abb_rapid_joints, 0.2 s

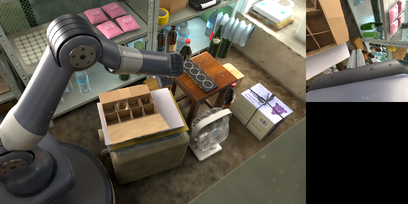R joints 11 47 72 43 61 -14, 624 27 589, 22 56 -80, 23 77 60, 5. Torso joints 132. Base. Camera 149 -454 1298, 42 43 -80, 75 -65 5
MoveAbsJ [10.8,46.8,72.5,42.6,60.9,-14.4], vmax, fine, tool0;
g_MoveTo 4.8;
Set_torso [131.5];
Set_base [0.0,0.0,0.0];

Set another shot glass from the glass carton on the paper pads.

MoveAbsJ [7.6,42.7,76.0,29.9,61.8,-26.8], vmax, fine, tool0;
g_MoveTo 7.4;
Set_base [0.1,0.0,0.0];
